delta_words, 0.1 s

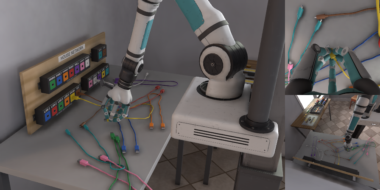R -114 659 1210, -34 94 -6, 92 34 18, 18, tips 0 -18 145, 13 -4 146, 11 12 144, -10 13 144, -13 -5 146. Base. Camera 707, 1 41 91, 100 -3 0

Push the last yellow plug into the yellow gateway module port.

R up 19 away 1 close 15t500525483i464512467m479475476r520473475l536512468 B500500500
